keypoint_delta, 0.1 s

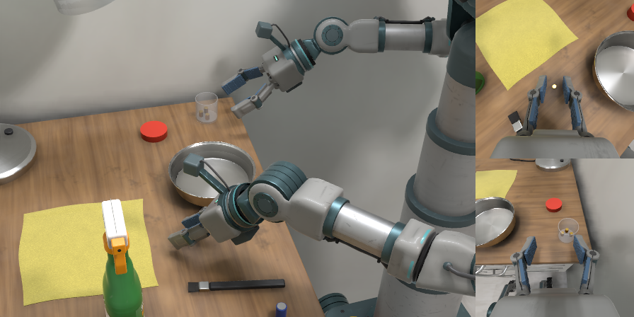R 8 813 1156, -83 52 -21, -25 0 97, 67. L -65 840 830, -62 71 34, 48 0 88, 30. Camera 870, 1 64 77, 100 -2 0

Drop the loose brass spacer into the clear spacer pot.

L500505501
